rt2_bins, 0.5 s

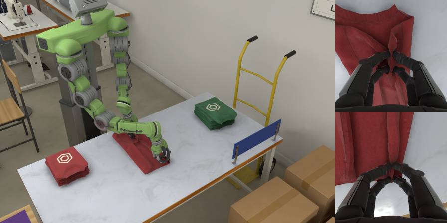R 577 -97 27, 10 24 -97, 30 92 26, 0, tips 19 -5 146, 18 10 148, -18 9 147, -18 -7 146. L 304 -4 41, 8 19 -98, 52 83 21, 0, tips 19 8 147, 18 -8 147, -18 -9 147, -18 7 148. Base. Camera 1323 -1280 1322, -43 70 -57, 86 51 -1

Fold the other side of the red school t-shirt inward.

0 127 124 128 134 126 128 205 128 89 145 128 175 155 128 174 154 128 82 153 126 124 126 135 125 128 199 128 168 145 128 80 155 128 82 154 128 177 155 128 128 128
